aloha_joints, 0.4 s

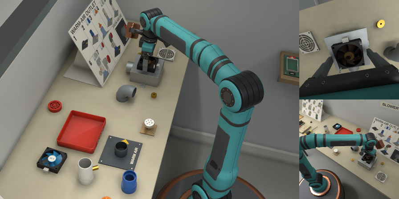R joints 43 -3 104 0 79 -45, 470 -389 89, 0 0 -100, -2 100 0, 104. Camera 187 1046 1326, 12 -69 -71, -96 -25 8
[0.759, -0.051, 1.816, -0.004, 1.373, -0.782, 0.95]

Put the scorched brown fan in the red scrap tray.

[0.760, -0.049, 1.836, -0.003, 1.351, -0.784, 0.95]
